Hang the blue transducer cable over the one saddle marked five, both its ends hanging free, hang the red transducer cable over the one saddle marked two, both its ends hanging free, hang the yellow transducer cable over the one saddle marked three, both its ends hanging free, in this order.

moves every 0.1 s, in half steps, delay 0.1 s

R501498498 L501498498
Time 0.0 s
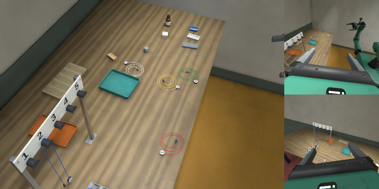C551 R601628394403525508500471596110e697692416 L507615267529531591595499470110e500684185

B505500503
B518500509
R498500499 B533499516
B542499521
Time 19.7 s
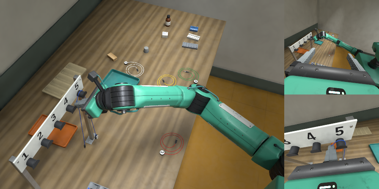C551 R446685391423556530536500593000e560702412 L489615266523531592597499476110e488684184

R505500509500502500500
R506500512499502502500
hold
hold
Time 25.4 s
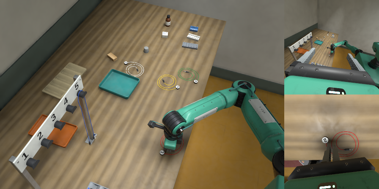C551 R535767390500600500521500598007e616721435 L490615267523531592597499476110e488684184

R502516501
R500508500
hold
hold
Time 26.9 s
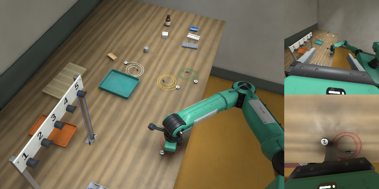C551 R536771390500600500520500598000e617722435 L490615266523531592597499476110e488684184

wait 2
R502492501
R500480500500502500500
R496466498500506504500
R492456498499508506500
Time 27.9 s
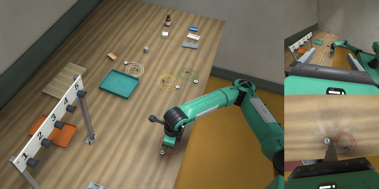C551 R532758390493600501530501595000e616720435 L490615267523531592597499476110e488684184

R476420500499522515500
R470412499500526518500
R467410500500528522500
R467412500500530522500
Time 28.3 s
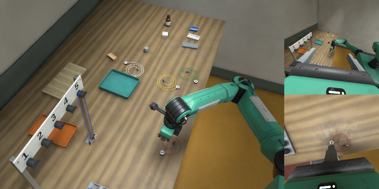C551 R526741390482598503545506589000e612715436 L490615267523531592597499476110e488684184

R471412501500532522500e474470499
R471410500500530524500
R476408500498530523500
R480406499497530525500
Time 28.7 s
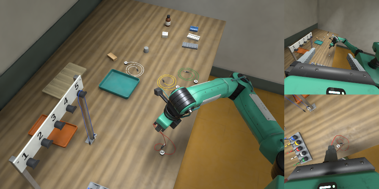C551 R519722390466594509562515577000e607709435 L490615267523531592597499476110e488684184

R487406498497528525500
R495406497497526525500e489458499
R499402497496526527500e502446501
R504400497496526527500e500452500
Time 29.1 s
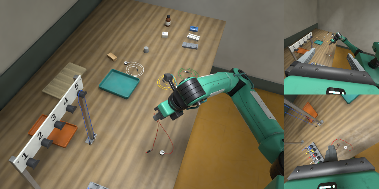C551 R517702390452587515573529562000e603702435 L490615267523531592597499476110e488684184

R507400495493526528500e494456495
R506404492492524527500e502450496
R497410483492524527500e490450493
R483420474491524524500e469452485
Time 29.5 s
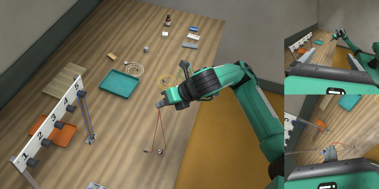C551 R517681389439577521575547546000e604691434 L490614267523531592597499476110e488684184

R473436469488522521500e467452482
R467448467489520519500e467452480
R464454465490518517500
R455458461488518516500
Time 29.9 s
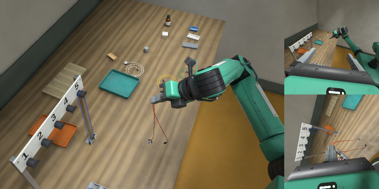C551 R511668382432569526573561530000e598681431 L489615267523531592597499476110e488684184

R436472454487518514500
R419484446486516511500
R410496442484516510500
R409504441483514507500
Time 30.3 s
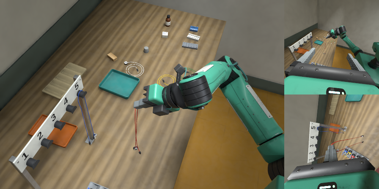C551 R496663372429565528570570514000e583675423 L489615266523531592597499476110e488684184

R409506441485514508500
R406506442486514507500
R406506442486514507500
R410506443484512506500
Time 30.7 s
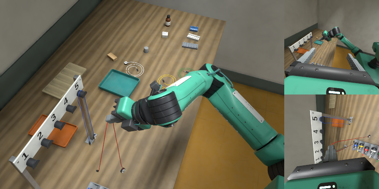C551 R475664359430565528568574498000e565674411 L490615266523531592597499476110e488684184

R419506448486512507500
R429506455488510507500
R440504463490508506500e463498451
R448502470491506505500
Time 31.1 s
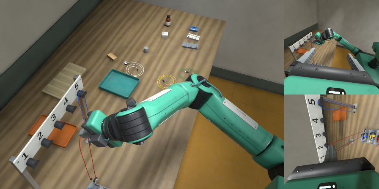C551 R458666348429565528564576485000e552673397 L489615266523531592597499476110e488684184

R457500475492506503500
R462502477494506504500
R471502482496504505500
R481500489496502503500
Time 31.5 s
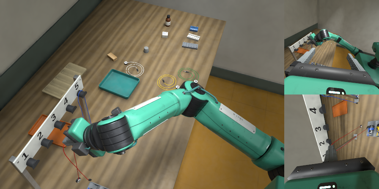C551 R448667342429565528561576478000e546672388 L489615266523531592597499476110e488684184

R494500495497502501500
R500498500
hold
hold
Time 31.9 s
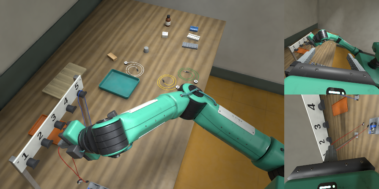C551 R446667341429565528561576477000e544673386 L489615266523531592597499476110e488684184

hold
hold
hold
R505498503
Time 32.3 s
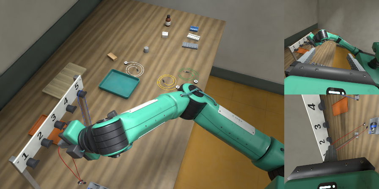C551 R446667341429565528561576477000e544673386 L489615266523531592597499476110e488684184

hold
R505498503
hold
hold
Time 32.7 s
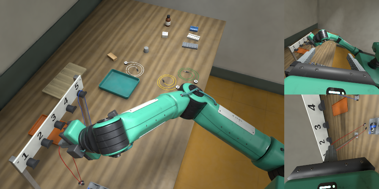C551 R446667342429565528560576477000e545673386 L489615266523531592597499476110e488684184

hold
hold
hold
hold
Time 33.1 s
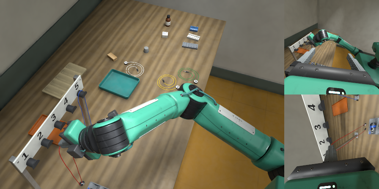C551 R446667342429565528561576477000e545673386 L489615266523531592597499476110e488684184

hold
hold
hold
hold
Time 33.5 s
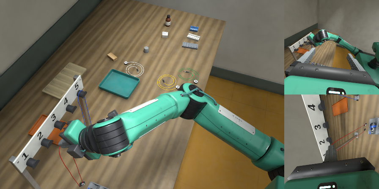C551 R446667342429565528561576477000e545673386 L489615266523531592597499476110e488684184

hold
hold
hold
hold
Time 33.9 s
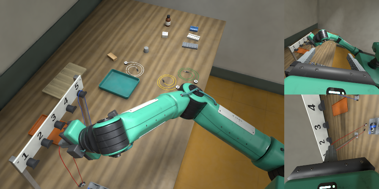C551 R446667342429565528561576477000e545673386 L489615266523531592597499476110e488684184

hold
hold
hold
hold
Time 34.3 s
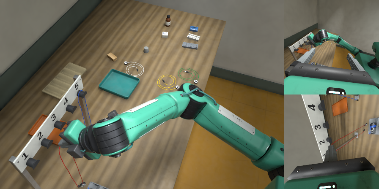C551 R446667342429565528561576477000e545673386 L489615266523531592597499476110e488684184

hold
hold
hold
hold
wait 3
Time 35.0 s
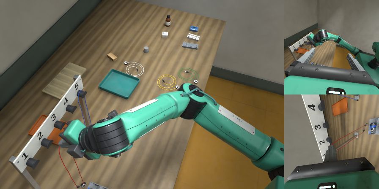C551 R446667342429565528561576477000e545673386 L489615266523531592597499476110e488684184

hold
hold
hold
hold
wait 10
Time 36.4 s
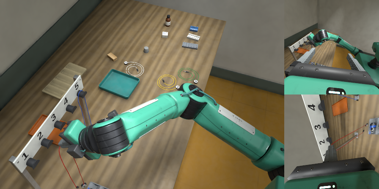C551 R446667342429565528561576477000e545673386 L489615266523531592597499476110e488684184

hold
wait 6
R495496511
R484496519499500502500
R481498522
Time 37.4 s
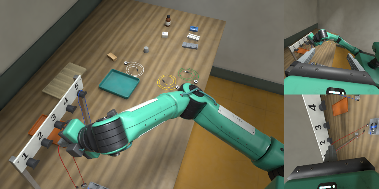C551 R445667343429565528560576477000e545673386 L490615266523531592597499476110e488684184

R480500519
R480502515
R478502514
R477504511
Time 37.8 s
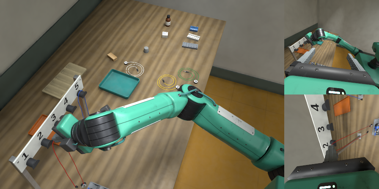C551 R440668346429565528560576476000e544673385 L489615266523531592597499476110e488684184

R475504510
R474504508
R473504505
R479504499
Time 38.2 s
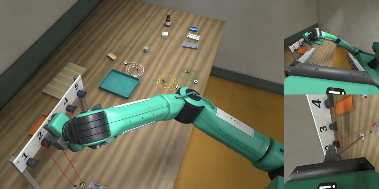C551 R434669348429565528560576476000e542674383 L489615266523531592597499476110e488684184

R485504490
R491504487499500497500
R493504486498500495500
R496506485497498492500
